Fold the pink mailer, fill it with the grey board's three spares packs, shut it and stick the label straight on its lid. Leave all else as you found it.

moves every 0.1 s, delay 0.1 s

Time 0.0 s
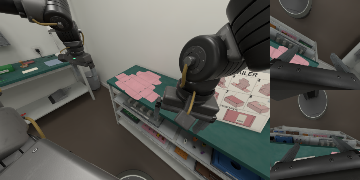C540 R529566289500600500406500535110e591486274 L430566359500600500406500535110e393485308 E521541

hold
B500500502
B500500508
B500500518
B500500528
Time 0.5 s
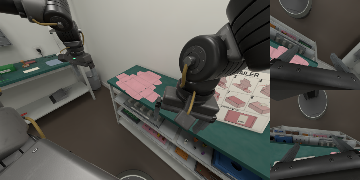C540 R529566289500600500406500535110e590486274 L430566359500600500406500535110e393485308 E521541

L498500499 B500500536
B500500543
R499500500 B500500551
B500500559
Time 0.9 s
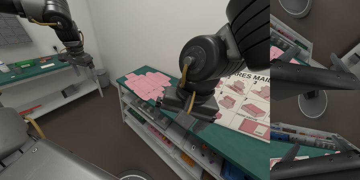C540 R529566289500600500406500535110e590486274 L430566359500600500406500535110e392485308 E521541

L499500500 B500500565
B500500570
B500500575
B500500580
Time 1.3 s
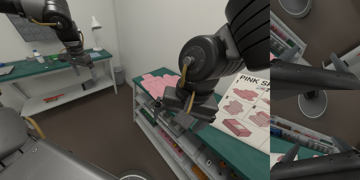C540 R529566289500600500406500535110e592486272 L430566359500600500406500535110e395485311 E521541

B500500583
L499500499 B500500586
L499500499 B500500586
B500500587
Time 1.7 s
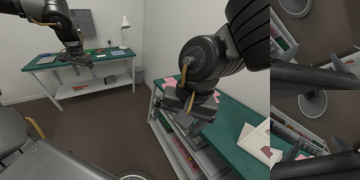C540 R529566289500600500406500535110e590486274 L430566359500600500406500535110e392485308 E521541

B500500587
B500500585
B500500582
B500500578
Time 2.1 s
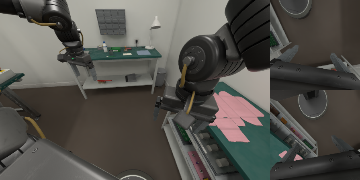C540 R529566290500600500406500535110e592486272 L430566359500600500406500535110e395485311 E521541

B500500575
B500500570
B500500563
L501499500 B500500557
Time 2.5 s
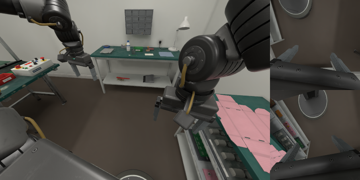C540 R529566290500600500406500535110e592486272 L430566359500600500406500535110e394485310 E521541

B500500550
B500500541
L501500500 B500500532
L502500500 B500500524
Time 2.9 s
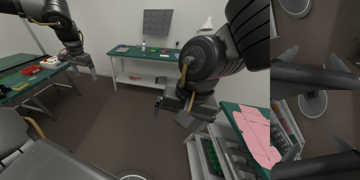C540 R529566290500600500406500535110e591486273 L430566359500600500406500535110e394485309 E521541

B500500515
R502500499 L502500500 B500500507
hold
R501500500
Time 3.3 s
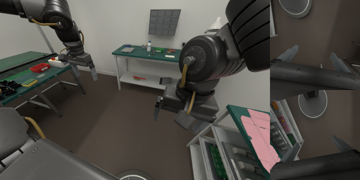C540 R530566289500600500406500535110e591486274 L430566359500600500406500535110e393485308 E521541

hold
hold
hold
B502500500
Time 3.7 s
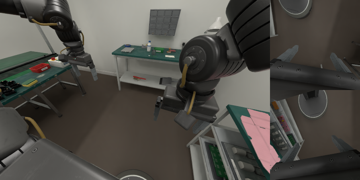C540 R530566289500600500406500535110e591486274 L430566359500600500406500535110e393485308 E521541

B509500501
B518500502
B529500503
B538500503
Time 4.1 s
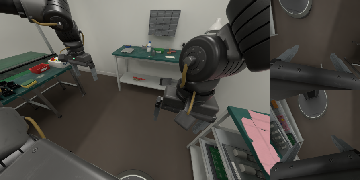C540 R530566290500600500406500535110e590486274 L430566359500600501406500535110e393485308 E521541

B547500504
B555500505
B561500506
B566500506
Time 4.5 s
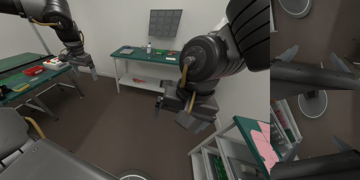C540 R530566290500600500406500535110e591486275 L430566359500600500406500535110e393485309 E521541

B569501506
B572501507
B573501506
B572500505
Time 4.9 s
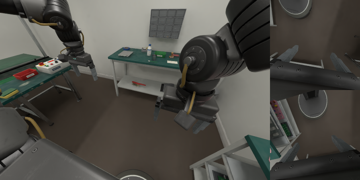C540 R530566290500600500406500535110e589486271 L430566359500600500406500535110e392485305 E521541

B569500505
B565500505
B562500506
B556500505
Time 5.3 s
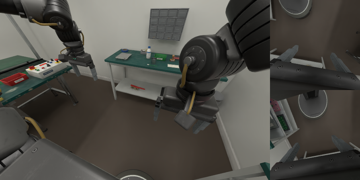C540 R530566289500600500406500535110e589486271 L430566359500600500406500535110e392485305 E521541

B547500505
B538500504
B529500503
B519500502
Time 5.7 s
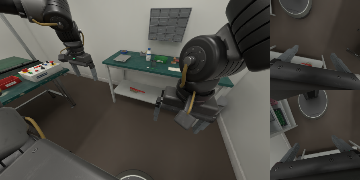C540 R529566289500600500406500535110e590486272 L430566359500600500406500535110e392485306 E521541

B510500501
hold
hold
hold
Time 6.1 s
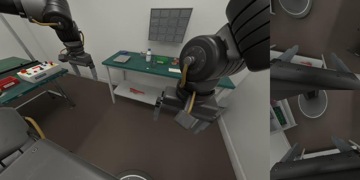C540 R530566289500600500406500535110e591486274 L430566359500600500406500535110e393485308 E521541

hold
hold
hold
B500500495
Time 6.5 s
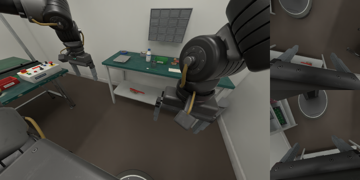C540 R530566289500600500406500535110e591486274 L430566359500600500406500535110e393485308 E521541

B500500489
B500500481
B500500474
B500500466
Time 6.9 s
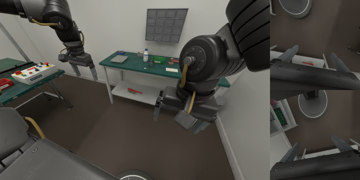C540 R530566289500600500406500535110e590486275 L430566359500600500406500535110e392485307 E521541

L501499500 B500500460
R501500499 B500500454
L502500500 B500500448
B500500442
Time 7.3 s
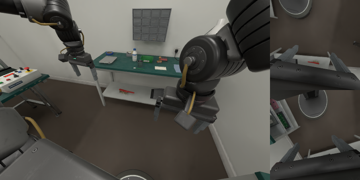C540 R530566289500600500406500535110e590486276 L431566359500600500406500535110e391485306 E521541

L501500500 B500500436
B500500433
B500500428
B500500423
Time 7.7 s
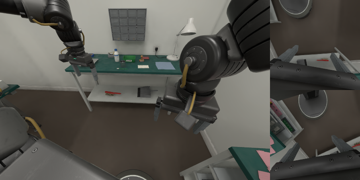C540 R530566289500600500406500535110e591486274 L431566359500600500406500535110e393485308 E521541

L501499500 B500500420
B500500418
B500500415
B500500412
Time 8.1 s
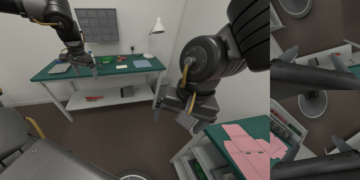C540 R530566289500600500406500535110e589486277 L431566359500600500406500535110e391485305 E521541

B500500410
L501500500 B500500410
B500500410
B500500411
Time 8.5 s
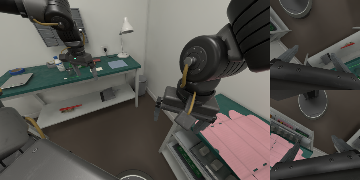C540 R530566289500600500406500535110e589486277 L431566359500600500406500535110e390485305 E521541

B500500413
B500500413
B500500416
B500500418
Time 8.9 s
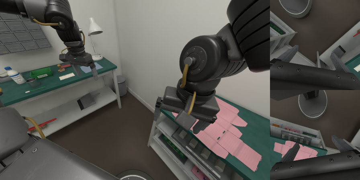C540 R530566289500600500406500535110e589486277 L431566359500600500406500535110e391485306 E521541

B500500421
B500500426
L499500499 B500500430
B500500435
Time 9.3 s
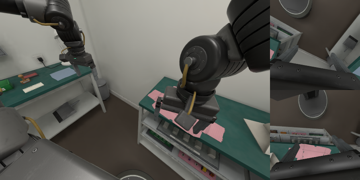C540 R530566289500600500406500535110e591486274 L431566359500600500406500535110e393485309 E521541

B500500440
B500500446
B500500451
B500500457
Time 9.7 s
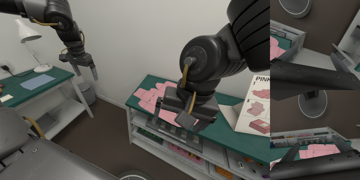C540 R530566289500600500406500535110e590486276 L431566359500600500406500535110e391485307 E521541

L499499499 B500500465
B500500471
B500500478
B500500485
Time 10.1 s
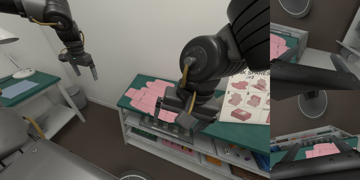C540 R530566289500600500406500535110e590486275 L431566359500600500406500535110e392485308 E521541

R499500500 L499500500 B500500493
hold
hold
hold
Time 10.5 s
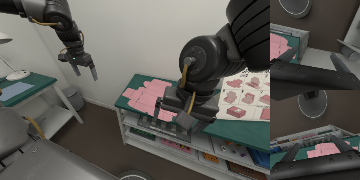C540 R529566289500600500406500535110e591486274 L430566359500600500406500535110e393485308 E521541

hold
hold
E491503
E470510
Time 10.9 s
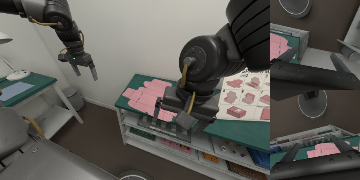C540 R529566289500600500406500535110e590486275 L430566359500600500406500535110e393485308 E521541

E448517
E440519
E453515
hold
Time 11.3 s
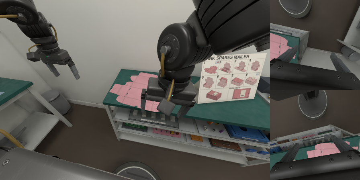C544 R516565296500600500401500514110e579484294 L405565342500600500401500514110e379484285 E508545

hold
hold
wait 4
L499500500
L497499500501499499500
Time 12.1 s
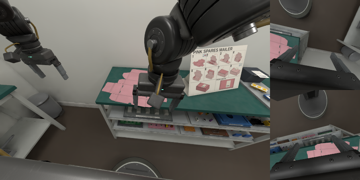C545 R514565297500600500401500510110e577484298 L400564339500600500401500510110e377483280 E506546

L494497500502498498500
L490496500502496498500
L486495499503495497500e490502487
L483495499504494496500e487504483
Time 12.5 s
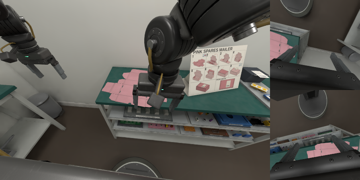C545 R514565297500600500401500510110e577484298 L398564339502600502400502508110e374484278 E506546

L480495499505493494500e483507480
L477495498505492493500e481510479
L474496498505491493500e479512477
L473498498506490492500e477516476
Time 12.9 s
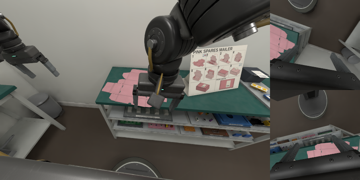C545 R514565297500600500401500510110e577484298 L390562338510599509400510498110e368487270 E506546

L472500497506490490500e476520474
L472503497507490489500e475524473
L473506498507490488500e475528474
L475509499507490487500e475533477
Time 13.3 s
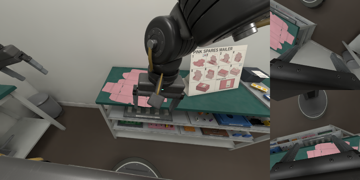C545 R514565297500600500401500510110e577484298 L378561337521596520404524486110e358495260 E506546

L477513500506491486500e475538479
L481517502506492485500e477541483
L486521506506493485500e479545488
L492524510506494484500e481548493
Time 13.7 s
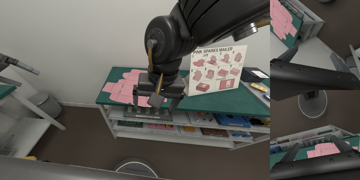C545 R514565297500600500401500510110e577484298 L368568338539586534415547477110e346515250 E506546

L499525514505495484500e484550499
L506526519505497484500e488549507
L514526523505499485500e492548513
L521524528505501486500e495547520
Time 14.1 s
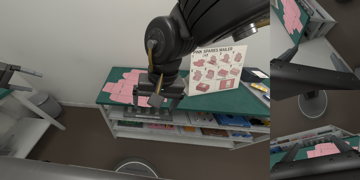C545 R514565297500600500401500510110e577484298 L368577343553574542428565476110e341530251 E506546

L529521532504503486500e500545529
L537517535504505487500e504541534
L544513538504506489500e507534540
L551508540504507492500e512526545
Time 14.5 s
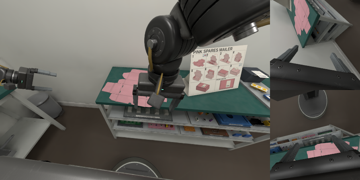C545 R514565297500600500401500510110e577484298 L381587358570557543443581484110e342553266 E506546

L558506540503509494500e517518551
L566508539502511497500e524514556
L572509537502512501500e528506560
L576508534502513505500e534496560
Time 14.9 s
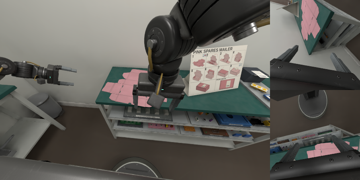C545 R514565297500600500401500510110e577484298 L406590374579551534448585495110e351558289 E506546

L575504529503514508500e538487559
L571501524504514511500e541480555
L567501518504514515500e545472550
L558502512504514518500e545466544
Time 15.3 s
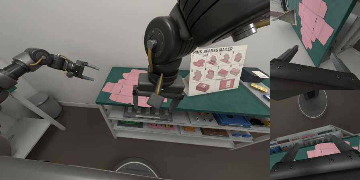C545 R514565297500600500401500510110e576484298 L432592384579558522440579508110e363554307 E506546

L548503507504513520500e547461536
L537503505504512521500e545461529
L527500504505511522500e543461522
L517498505506509522500e543461517
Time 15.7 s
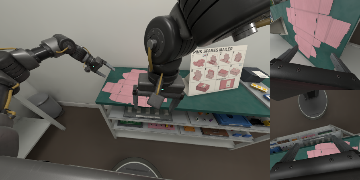C545 R514565297500600500401500510110e576484297 L453593388564576512424560525110e382539322 E506546

L510494507507508521500e540461511
L504491508507506521500e538463507
L499489508507505520500e535466503
L495488507506504519500e533469501
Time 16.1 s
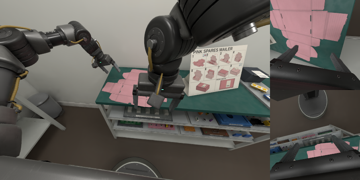C545 R514565297500600500401500510110e576484298 L458591391540591513413532538110e398523328 E506546

L492488506505503516500e528473499
L491488506505502514500e522477497
L491489505505502513500e520481497
L492490504504501511500e517485497
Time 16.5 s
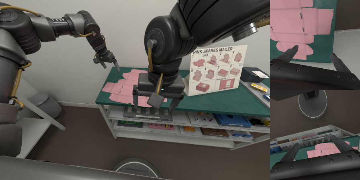C545 R514565297500600500401500510110e576484298 L455586394518596519411508544110e410512327 E506546

L494491503503501508500
L496494501502500505500
L497496501501500503500
hold
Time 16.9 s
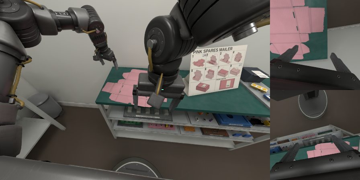C545 R514565297500600500401500510110e576484298 L452582395506597524411494545110e415507326 E506546

hold
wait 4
L501500500
hold
hold
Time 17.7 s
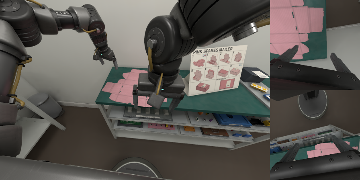C545 R514565297500600500401500510110e577484298 L452582395506597524411494546110e416507326 E506546

hold
R501501502501515500460
R502502506501529500460
R504504510501536501460e504502502
